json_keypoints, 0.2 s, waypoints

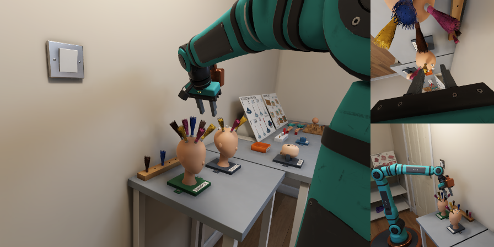R 623 -145 250, 36 -44 -82, 81 59 4, 40. Camera -80 214 368, 91 -35 -21, -35 -94 5
{"arm": {"points": [579.9, -92.1, 348.3, 598.5, -162.6, 248.4, 646.9, -127.6, 250.6]}}

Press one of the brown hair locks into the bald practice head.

{"arm": {"points": [592.1, 5.3, 358.0, 611.3, -62.4, 254.3, 666.6, -15.4, 259.3]}}
